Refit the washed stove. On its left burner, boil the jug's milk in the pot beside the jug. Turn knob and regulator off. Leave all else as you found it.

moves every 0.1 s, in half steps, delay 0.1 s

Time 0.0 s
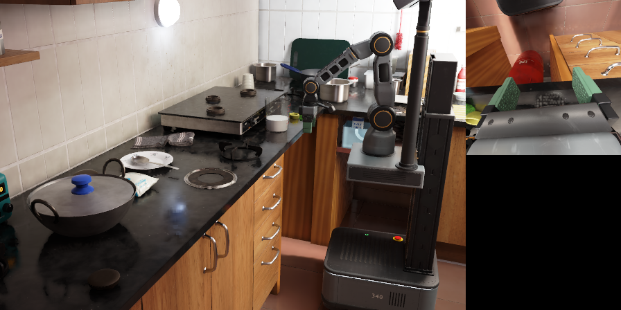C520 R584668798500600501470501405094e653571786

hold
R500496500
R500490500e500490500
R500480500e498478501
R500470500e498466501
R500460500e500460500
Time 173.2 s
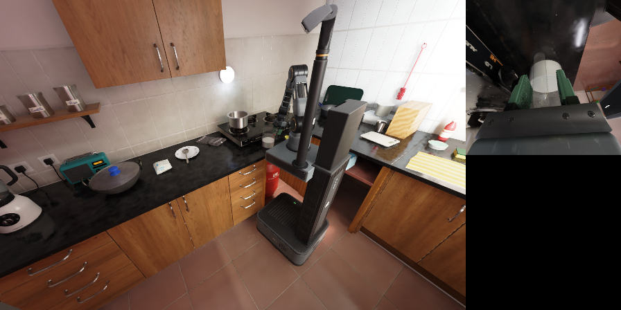C533 R583663569474596485551500414044e598543533

hold
hold
R500498500500500500460
R500500500500500500460
R500500500500500500460
hold
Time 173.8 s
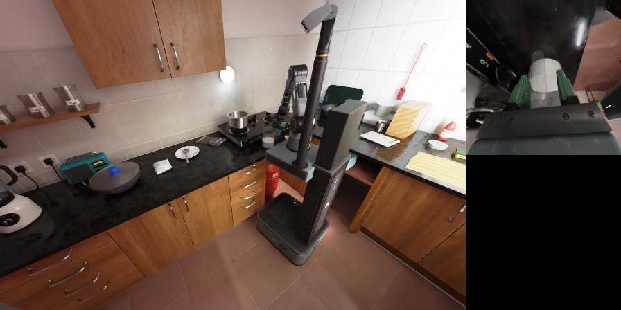C533 R582664569474596485550500414043e597543533

R500500500500500500461
hold
hold
hold
hold
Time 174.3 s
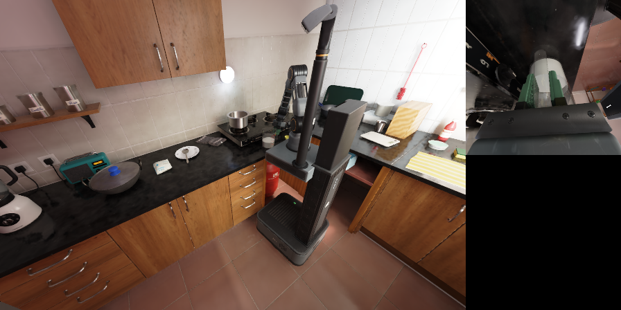C533 R582664569474596485550500414021e597543533

hold
hold
hold
R499472498
R497444499500498500500
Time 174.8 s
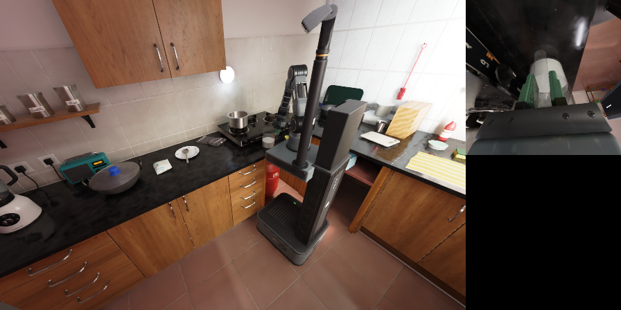C533 R582663569475596485550500414022e597543533

R494420500499494503500
R491410505499488503500
R485412516501484502500
R478418527502482499500
R475426543505482496500
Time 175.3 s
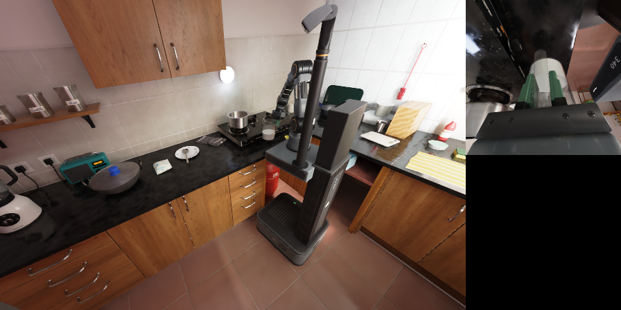C533 R580642571478596484559500419022e597535519

R476434556508486493500
R477440564512494487500
R477444564517498483500
R475442567520502480500
R474444567521506477500
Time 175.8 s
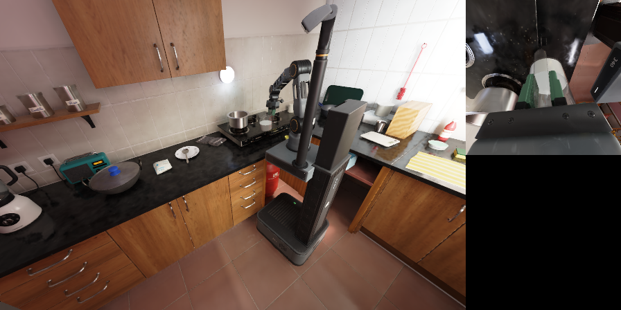C533 R574627585492599492566500425022e595535517

R472448568521508475500
R467450567520508478500
R465450566517508481500
R462452565512508485500
R458454565509504490500
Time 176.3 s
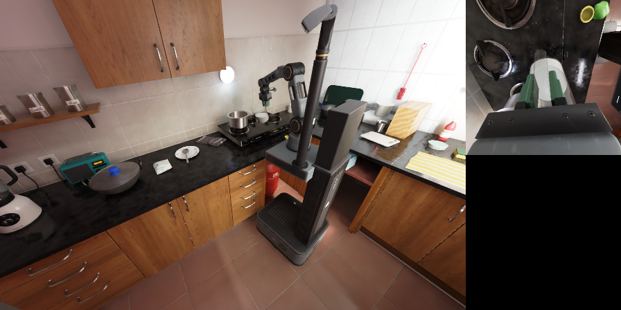C533 R565611606518598513560500420022e588538523

R455456563506502493500
R452458560503502497500
R452460560504502499500
R459472551504500499500
R473486537
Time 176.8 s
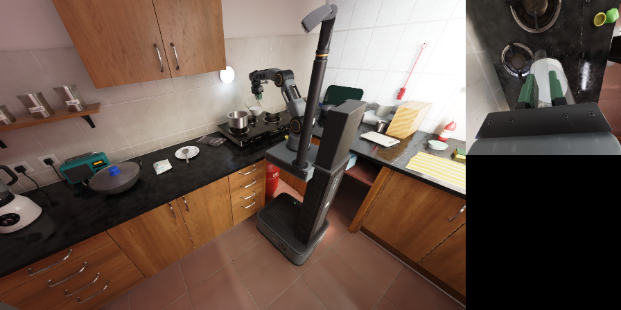C533 R552601623524596516558500418022e578549537

R488494519
R496496506
hold
hold
hold
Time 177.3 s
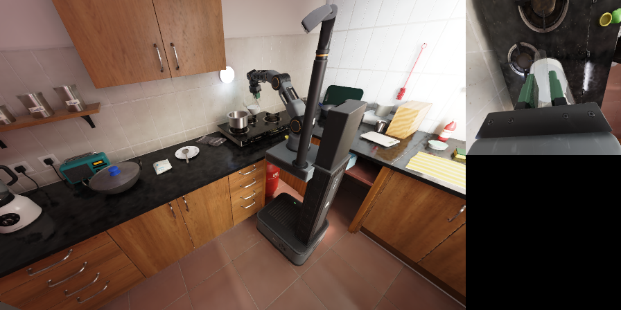C533 R550600627524595517558500419022e575554542

hold
R501494497
hold
hold
hold
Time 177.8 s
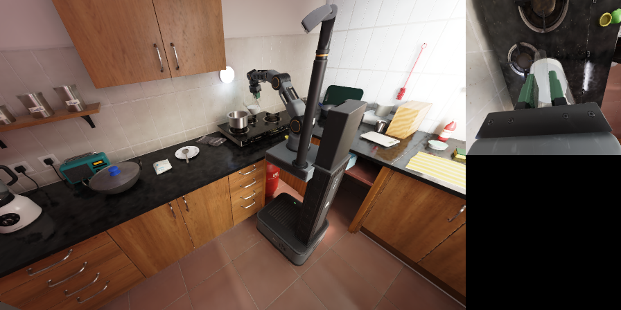C533 R550600626524595517558500419022e575554542

R494488496504500494500
R488480490510500488500
R481474483513500483500
R481472483514502480500
R479474484516500479500
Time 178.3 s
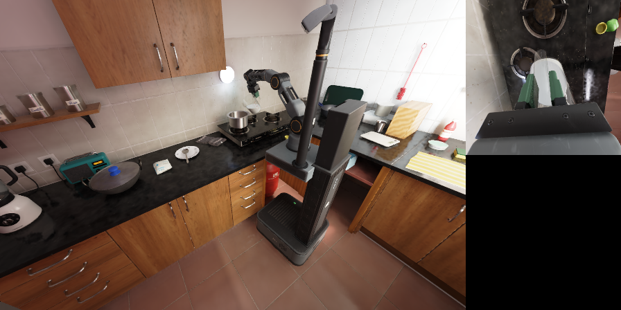C533 R548597625533591524558500419022e573553539

R477476485514500480500
R479478484513500483500
R482482485512500485500
R484484487509500488500
R484486487509500488500
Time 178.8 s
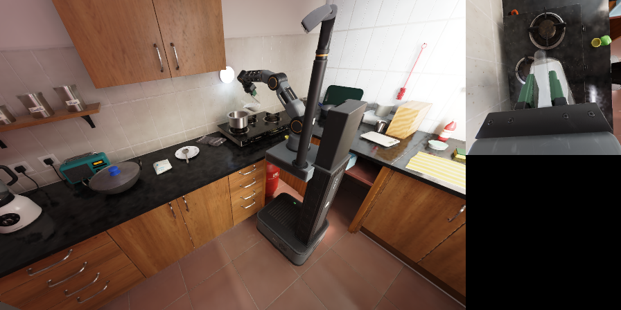C533 R542591621551578536558500418022e568552535

R485490488509500488500
R485490488509500488500
R485488488509500488500
R485490488509500488500
R485492488509500488500
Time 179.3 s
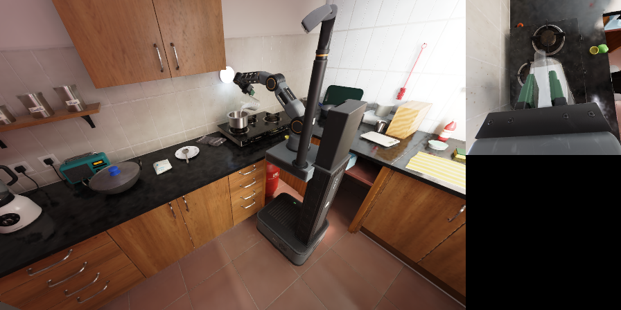C533 R538588618559568543558501418022e564553533

R487492488509500488500
R488492490509500488500
R485492488508500486500
R485494488508500486500
R485494488509500488500
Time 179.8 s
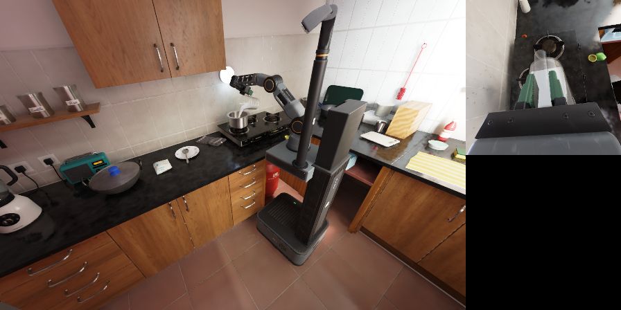C533 R534587615567557548558500418022e560554531

R487494488509500488500
R485494488509500488500
R483494489509500488500
R485494488510500488500
R485492488510500488500
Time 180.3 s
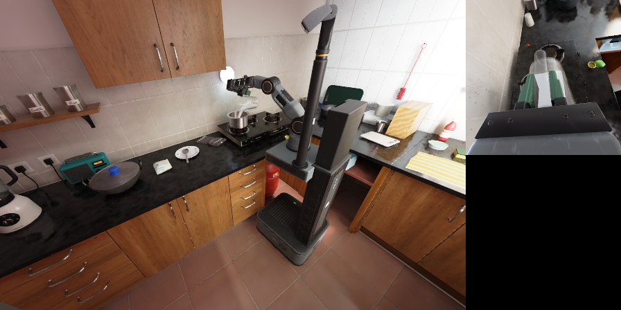C533 R530585612573545552558500418022e557556530

R484492487508500486500
R483492487508500486500
R483492487509500488500
R483490489509500488500
R485492488510500488500
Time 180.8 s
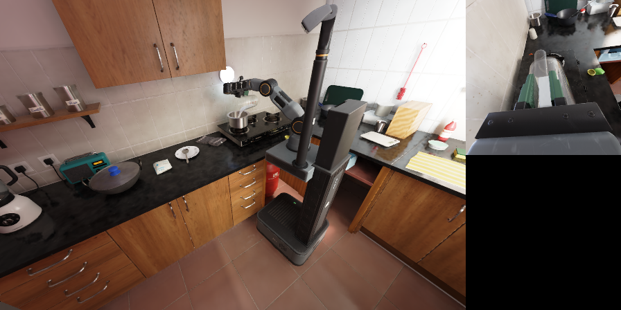C533 R525583609577531555558500418022e553559529

R483494487510500488500
R483494487508500486500
R485494488507500489500
R488494491507500491500
R493494494506500493500
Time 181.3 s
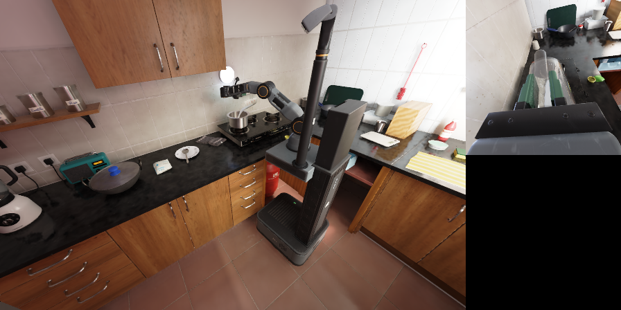C533 R520582605580518557558500419022e549562528

hold
hold
hold
R500500500
hold
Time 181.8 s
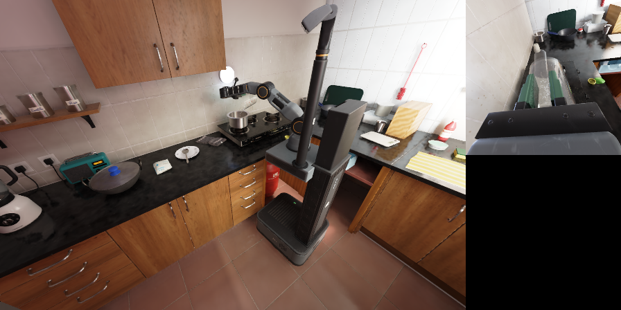C533 R520581605580515557558501419022e548563527

hold
hold
hold
hold
hold
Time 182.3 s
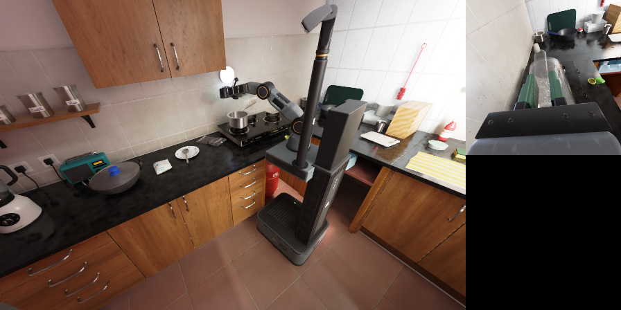C533 R520581605580515557558501419022e548563527

hold
hold
hold
hold
hold
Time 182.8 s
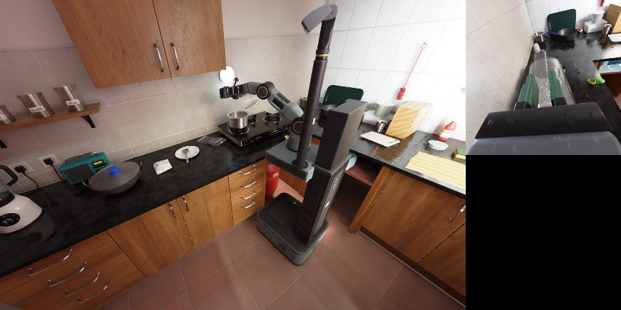C533 R520581605580515557558501419022e548563527

hold
R512504509494500507500
R523510517488500515500
R535514526483502523500
R540516528481500528500
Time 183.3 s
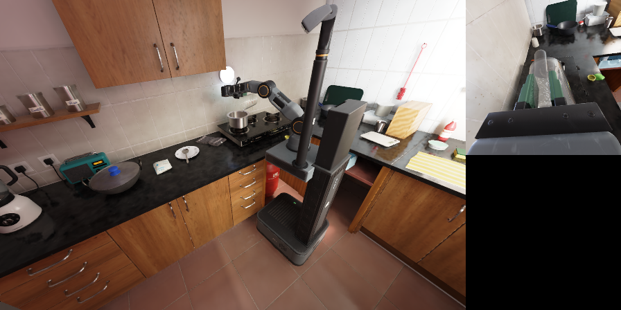C533 R523583607579525556558500418022e550561528

R540514528479500531500
R539510526479500529500
R536510527479500529500
R535510526479500529500
R534512524479500531500
